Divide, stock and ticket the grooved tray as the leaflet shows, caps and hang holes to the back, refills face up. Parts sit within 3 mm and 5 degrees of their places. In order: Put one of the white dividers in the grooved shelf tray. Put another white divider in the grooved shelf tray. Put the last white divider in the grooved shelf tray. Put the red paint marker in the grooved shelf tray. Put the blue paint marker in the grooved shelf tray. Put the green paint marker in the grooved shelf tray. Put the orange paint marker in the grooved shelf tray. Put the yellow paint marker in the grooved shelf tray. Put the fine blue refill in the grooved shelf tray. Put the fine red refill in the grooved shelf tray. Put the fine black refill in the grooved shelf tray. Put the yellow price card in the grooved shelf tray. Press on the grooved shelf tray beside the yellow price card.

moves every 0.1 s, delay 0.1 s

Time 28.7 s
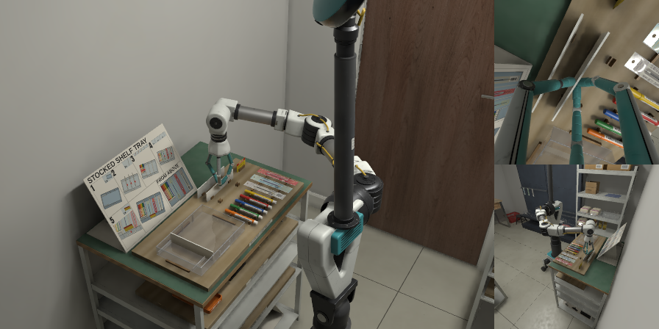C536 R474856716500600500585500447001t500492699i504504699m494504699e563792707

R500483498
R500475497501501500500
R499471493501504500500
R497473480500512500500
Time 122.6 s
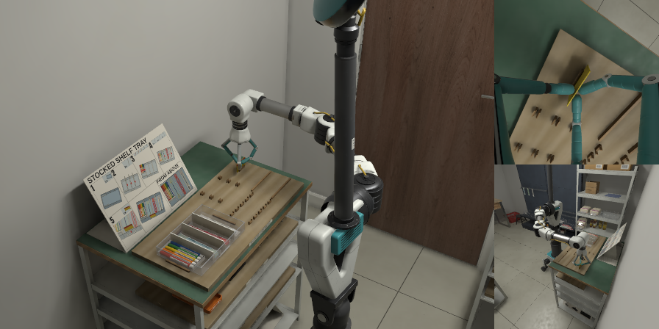C536 R493864749500600500585500447004t500491667i507504667m493505667e574793709

Rt500505500i496497500m504497500
Rt500499500i500499500m504497500
Rt500502498i498498498m502498498
Rt500504497i497497497m503498497
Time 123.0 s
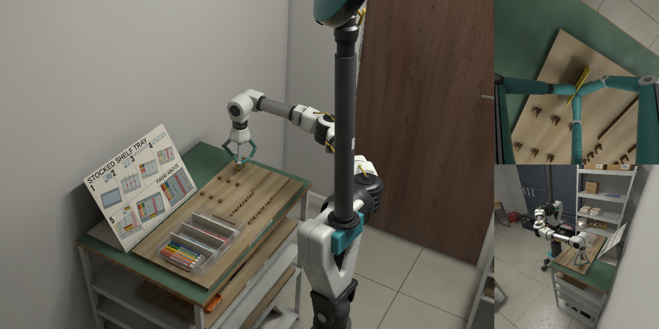C536 R493864749500600500585500447002t500491668i506503668m495503668e574793709

Ri496498497
R500495498
R500490496i496497498
R499486488
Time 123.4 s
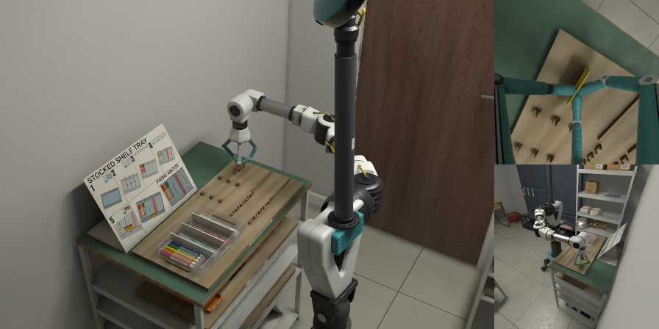C536 R493863749500600500584500447001t500493667i505504667m494504668e574793709

R498485473499500500500
R496487456498500500500
R494488441497500500500
R493489432497500501500e511498501
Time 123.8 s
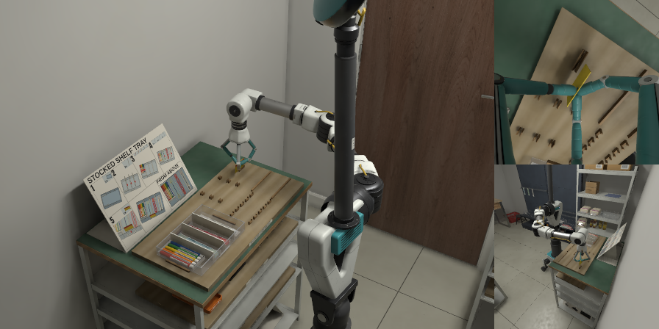C536 R492859736499600499584500447001t500493667i505504667m494503667e577792710

R492489427497500501500
R492489426496500501500
R493490425496500500500
R492490426496500500500
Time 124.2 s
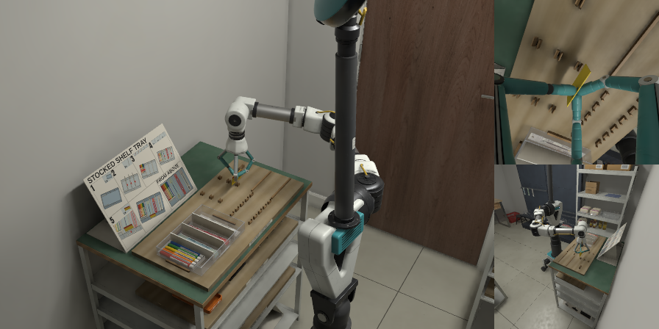C536 R489856711498600495585499447001t500493667i505504667m494503667e579791710

R492490426496500501500
R492490425496500501500
R493490425496500501500
R492490426496500500500e480499497
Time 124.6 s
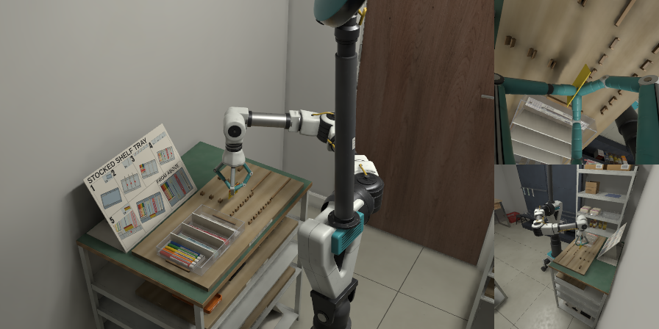C536 R486852682497600491584498446001t500493667i505504667m494503667e574791709

R492490426496500501500e478498496
R492490426496500501500
R493490425496499501500
R493490425496499500500
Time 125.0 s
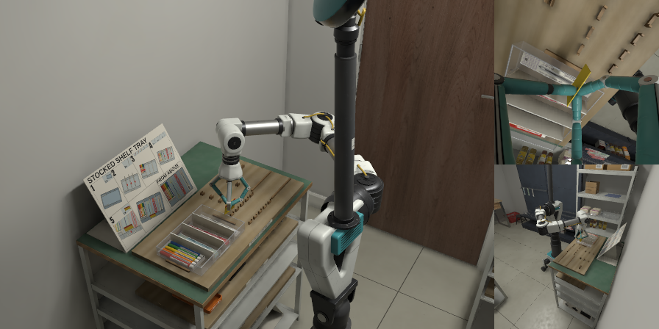C536 R483849656496599487585497447001t500493667i505504667m494503667e565790707

R492490426496500501500
R492491428
R493494433497500501500m504499498
R495501445
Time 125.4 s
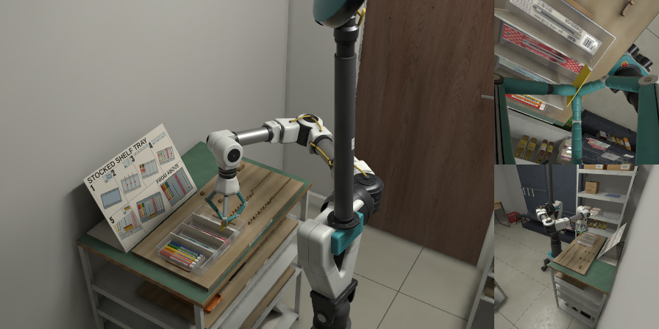C536 R481847635495599485585496447001t500493667i505504667m494503668e551789702

R497510463498500500500
R499514480498500500500
R500512492
R500507497
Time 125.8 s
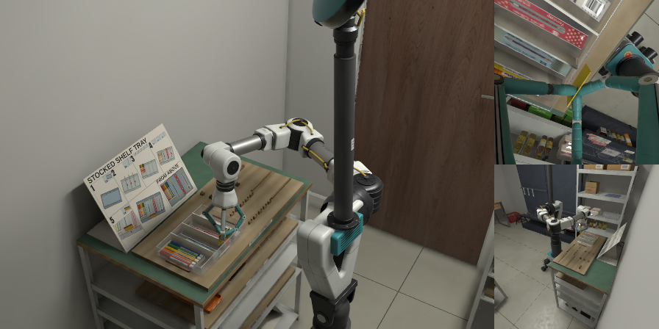C536 R480851625495598483585495447001t500493667i505504668m494504668e545792699

hold
hold
Rt500502499i496498497
hold
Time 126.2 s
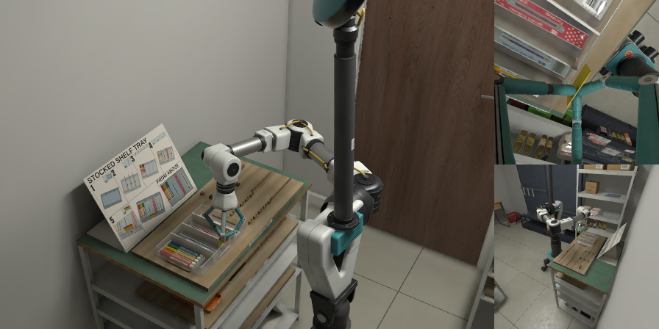C536 R480852625495598482585495447001t500493667i505504667m494504667e545792700

hold
R500502499500499499500
R500505499
R500508499500499499500
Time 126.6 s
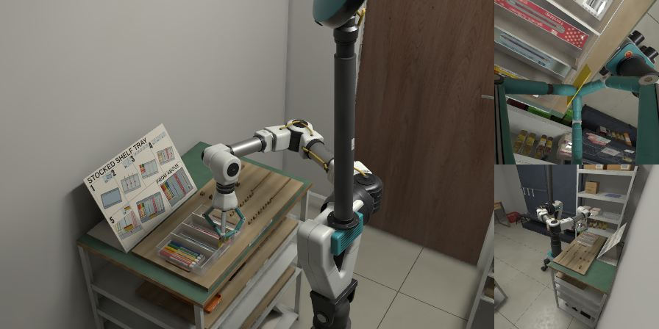C536 R480852625496598482585494448001t500493667i505504667m494504667e545793699

R499508500
R499506500
R498503501
R500500503
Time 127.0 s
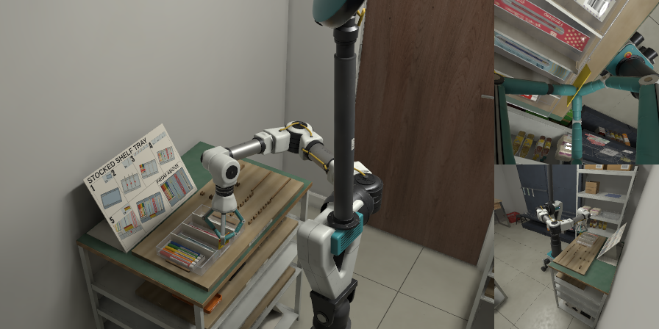C536 R479855626496598482585494448001t500493667i505504667m494504667e545794699

R501499504
R503499504501500499500
R502500502502500498500
R501502500505500496500t500503499i496497498m503498498e492491496
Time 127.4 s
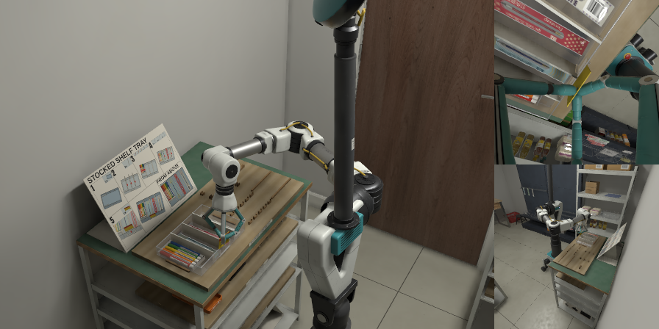C536 R480855627497598483585493448001t500493667i505504667m494504667e546794700

R499505497508500495500
R498510495511500494500
R498515494511500494500
R498514495508500495500
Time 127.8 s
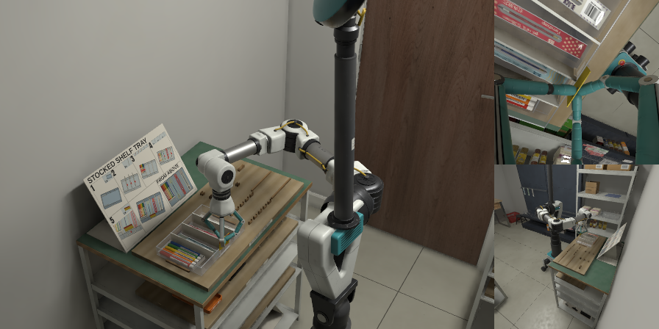C536 R480858627504600493585493447001t500493668i505504667m494504668e539791696

R500511497
hold
R501502499
R500500499
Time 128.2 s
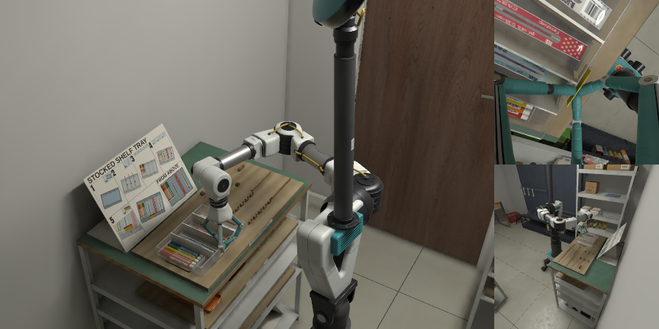C536 R480861627506600497585493447001t500493668i505504667m494504668e536791694

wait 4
R500500499
hold
hold
Rt500501500i498498499m502499499
Rt500500501i500499500m500499500
Rt500499500i501500500m499500500
Rt500498500i502501500m498501500
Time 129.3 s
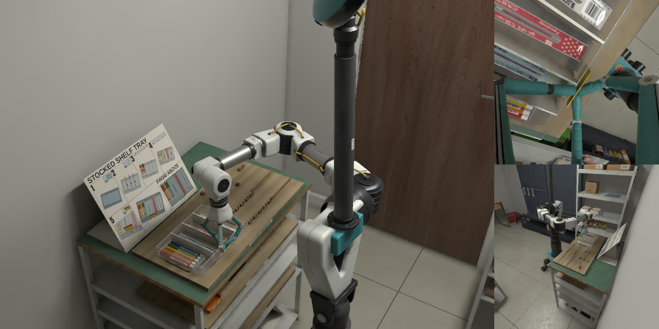C536 R480861627506600497585493447002t500493667i506504668m494504668e536791694

Rt500497500i502501500m498501500
Rt500497500i503502500m497502500
Rt500492500i507504500m493504500
Rt500487500i512506500m489506500
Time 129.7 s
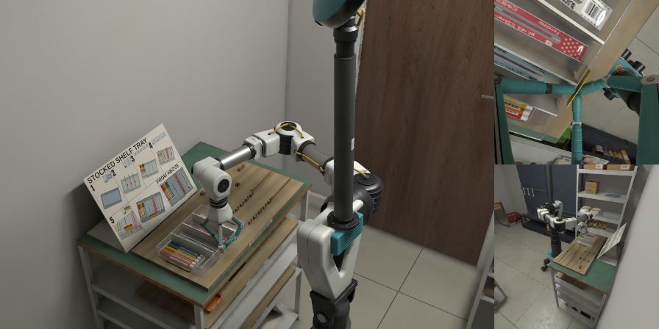C536 R480862627506600497585493447012t500487668i510507668m490507668e536791694

Rt500484500i514507500m486508500
Rt500488500i512506500m489506500
hold
hold
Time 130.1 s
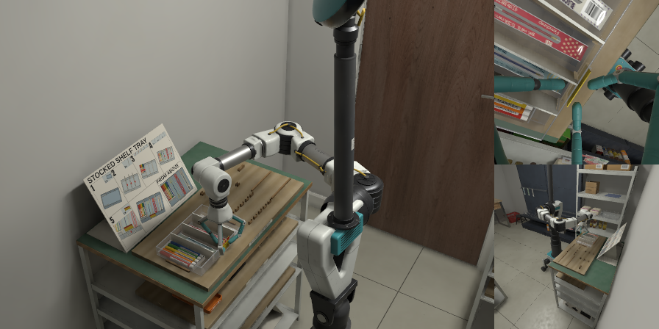C536 R480862627506600497585493447044t500471668i524514668m476514668e536791694

hold
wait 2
R500498499
R500494499
R500486499
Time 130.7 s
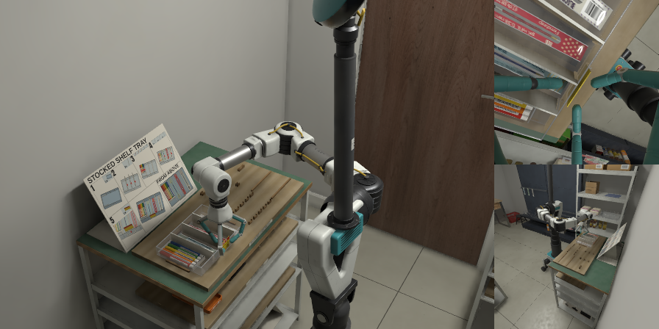C536 R480861627506600497585493447046t500470668i526515668m475515668e536791694

R501474499
R503460499
R508449500
R515442501
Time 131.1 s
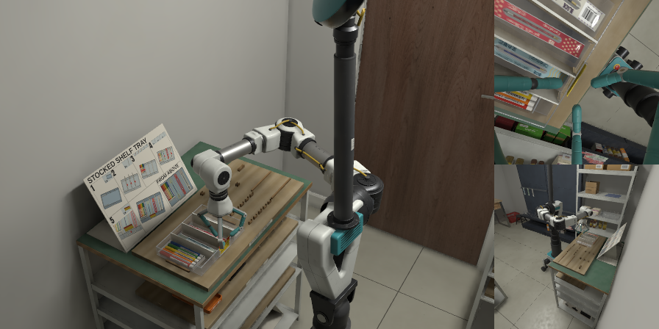C536 R481850627506600497585493447046t500470668i526515668m475515668e537785694

R520443502
R523448503e517470506
R521457502e516470504
R516469502e515473503
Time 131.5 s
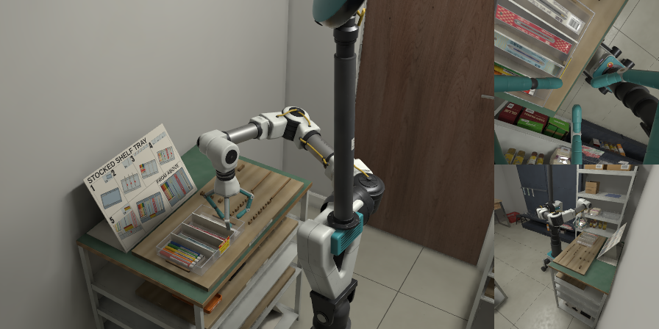C536 R488831629506600497585493447046t500470668i526515668m475515668e542774696

R510481500e512482503
hold
R501496499
hold
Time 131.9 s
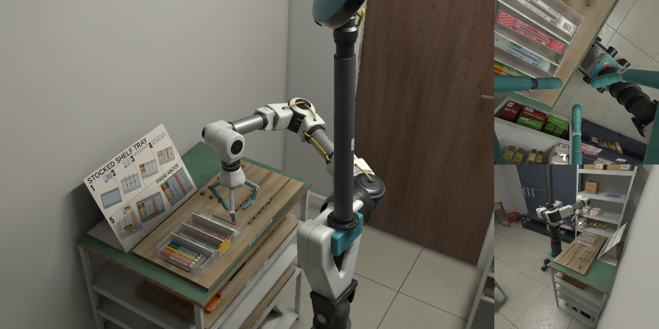C536 R490827629506600497585493447046t500470668i526515668m475515668e544769696

hold
hold
hold
hold
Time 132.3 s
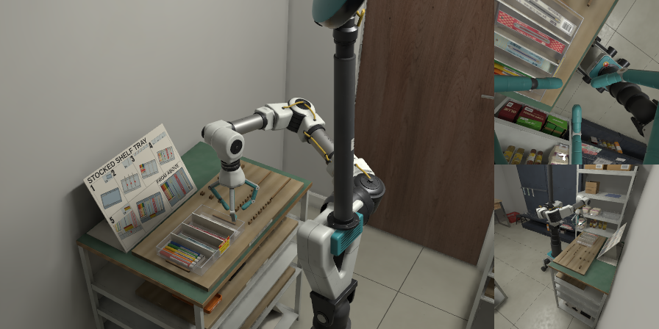C536 R490827629506600497585493447046t500470668i526515668m475515668e544769696

hold
hold
hold
hold
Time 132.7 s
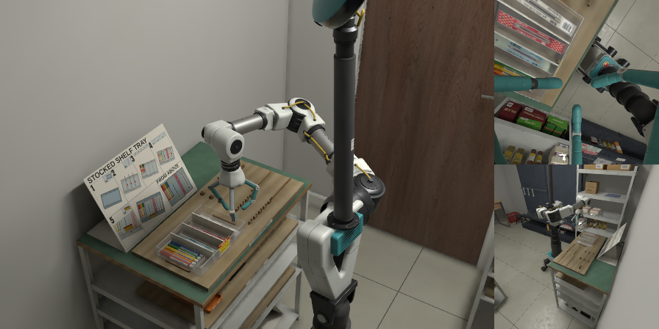C536 R490827629506600497585493447046t500470668i526515668m475515668e544769696

done
